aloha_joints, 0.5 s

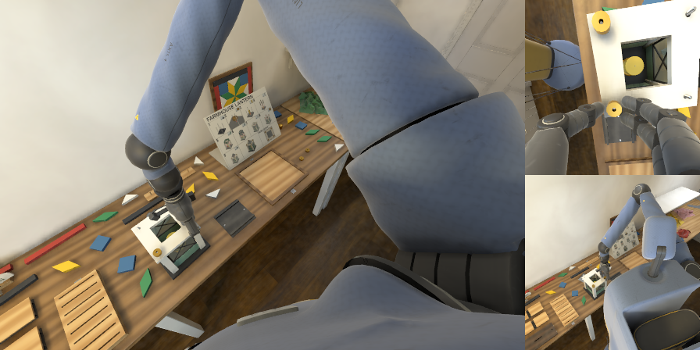R joints 113 1 -136 121 -41 0 -172, 549 52 208, 1 0 -100, 98 20 0, 27, tips 0 -25 177, 15 24 178, -15 24 178. Torso joints 890. Base. Camera 128 -34 901, 58 -26 -77, -40 -91 0
[1.976, 0.018, -2.367, 2.105, -0.712, -0.001, -3.000, 0.17, 0.000, -0.025, 0.177, 0.015, 0.024, 0.178, -0.015, 0.024, 0.178, 0.890, 0.000, 0.000, 0.000]

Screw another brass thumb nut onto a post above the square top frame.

[1.971, 0.022, -2.364, 2.107, -0.716, -0.004, -2.966, 0.09, 0.000, -0.018, 0.177, 0.015, 0.018, 0.178, -0.015, 0.017, 0.178, 0.890, 0.000, 0.000, 0.000]
